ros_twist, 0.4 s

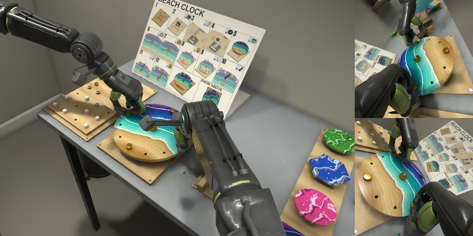R 519 1 37, 0 0 -100, 52 85 0, 4, tips 18 34 105, 18 60 108, 6 45 64, -10 42 57, -22 41 52. L 472 184 35, 0 0 -100, -68 73 0, 3, tips 17 -34 106, 18 -59 108, 7 -45 64, -10 -43 57, -22 -42 52. Base. Camera 204 -349 571, 48 56 -68, 79 -61 6

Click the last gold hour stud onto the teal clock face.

right_twist: {linear: {x: -0.001, y: 0.000, z: -0.021}, angular: {x: 0.00, y: 0.00, z: 0.00}}
right_gripper: {position: 0.000}
right_thumb: {thumb_x: 0.000, thumb_y: 0.000, thumb_z: 0.000}
right_index: {index_x: 0.000, index_y: 0.000, index_z: 0.000}
right_middle: {middle_x: 0.000, middle_y: 0.000, middle_z: 0.000}
right_ring: {ring_x: 0.000, ring_y: 0.000, ring_z: 0.000}
right_little: {little_x: 0.000, little_y: 0.000, little_z: 0.000}
left_twist: {linear: {x: -0.002, y: 0.000, z: -0.024}, angular: {x: 0.00, y: 0.00, z: 0.00}}
left_gripper: {position: 0.000}
left_thumb: {thumb_x: 0.000, thumb_y: 0.000, thumb_z: 0.000}
left_index: {index_x: 0.000, index_y: 0.000, index_z: 0.000}
left_middle: {middle_x: 0.000, middle_y: 0.000, middle_z: 0.000}
left_ring: {ring_x: 0.000, ring_y: 0.000, ring_z: -0.003}
left_little: {little_x: -0.001, little_y: 0.000, little_z: -0.002}
cmd_vel: {linear: {x: 0.000, y: 0.000}, angular: {z: 0.000}}
